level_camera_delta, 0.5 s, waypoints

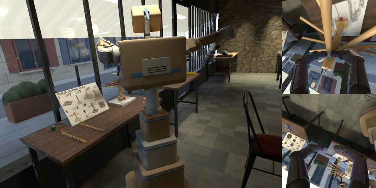R 541 245 1557, -30 84 46, -36 34 -87, 23, tips 0 -20 130, 0 19 130. L -218 277 1702, -8 83 56, -72 34 -61, 6, tips 0 11 130, 0 -11 130. Base. Camera 582, -2 28 96, 100 8 0

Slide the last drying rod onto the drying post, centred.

R500500500500500500499t500499500i500500500 L485500518501500500494t500494496i500511493 B500500500
